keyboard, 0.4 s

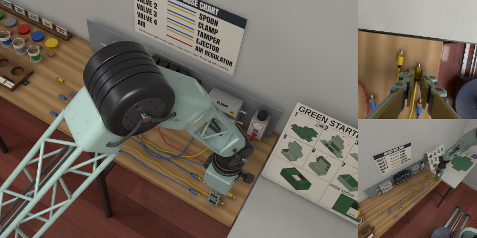R 191 1222 543, 0 100 0, -52 0 -85, 13. Base. Camera 2098, 4 82 57, 100 -5 0

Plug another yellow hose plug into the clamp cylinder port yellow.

> r4 q1 x13
